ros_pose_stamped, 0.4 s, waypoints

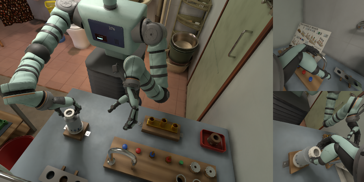R 539 35 152, 0 0 -100, -67 74 0, 33, tips 13 15 105, 18 61 105, 4 60 105. L 530 240 224, 72 -39 -57, -47 -88 0, 74, tips 12 4 105, 18 -82 105, 3 -83 105. Base. Camera 788 353 689, -65 -15 -75, -32 94 9
right_pose: {position: {x: 0.5390, y: 0.0346, z: 0.1516}, orientation: {x: 0.362, y: -0.932, z: -0.001, w: 0.002}}
right_gripper: {position: 0.0329}
right_thumb: {thumb_x: 0.0126, thumb_y: 0.0146, thumb_z: 0.1045}
right_index: {index_x: 0.0178, index_y: 0.0605, index_z: 0.1053}
right_middle: {middle_x: 0.0040, middle_y: 0.0596, middle_z: 0.1047}
left_pose: {position: {x: 0.5304, y: 0.2399, z: 0.2242}, orientation: {x: 0.860, y: -0.217, z: 0.448, w: 0.114}}
left_gripper: {position: 0.0741}
left_thumb: {thumb_x: 0.0123, thumb_y: 0.0042, thumb_z: 0.1045}
left_index: {index_x: 0.0180, index_y: -0.0824, index_z: 0.1053}
left_middle: {middle_x: 0.0032, middle_y: -0.0825, middle_z: 0.1055}
base: {forward: 0.0000, left: 0.0000, turn_left: 0.000}

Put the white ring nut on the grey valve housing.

right_pose: {position: {x: 0.5391, y: 0.0347, z: 0.1437}, orientation: {x: 0.219, y: -0.976, z: -0.001, w: -0.002}}
right_gripper: {position: 0.0177}
right_thumb: {thumb_x: 0.0137, thumb_y: 0.0310, thumb_z: 0.1011}
right_index: {index_x: 0.0169, index_y: 0.0493, index_z: 0.1028}
right_middle: {middle_x: 0.0040, middle_y: 0.0547, middle_z: 0.1027}
left_pose: {position: {x: 0.5302, y: 0.2403, z: 0.2243}, orientation: {x: 0.860, y: -0.217, z: 0.448, w: 0.114}}
left_gripper: {position: 0.0739}
left_thumb: {thumb_x: 0.0124, thumb_y: 0.0036, thumb_z: 0.1045}
left_index: {index_x: 0.0179, index_y: -0.0819, index_z: 0.1053}
left_middle: {middle_x: 0.0032, middle_y: -0.0827, middle_z: 0.1055}
